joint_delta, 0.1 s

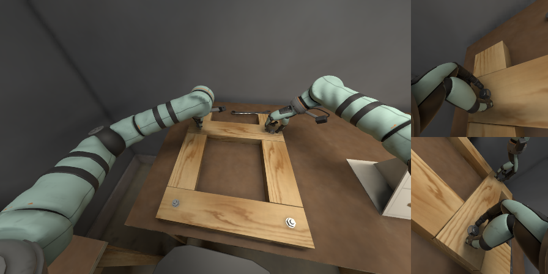R joints 84 48 -66 58 145 -86 -44, 617 -163 50, 0 1 -100, 0 100 1, 15, tips 13 20 105, 13 58 105, 5 36 62. L joints 74 39 -51 92 80 -127 132, 608 147 50, 0 -2 -100, -84 -55 1, 15, tips 13 -20 105, 13 -58 105, 6 -36 62. Torso joints 200. Base. Camera 173 16 460, 66 16 -74, 19 -98 -4

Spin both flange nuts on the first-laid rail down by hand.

R503482505469520456472501t499500500i500500500m500500500 L512487489481527453564499t500501500i500501500m500500500 B500500500
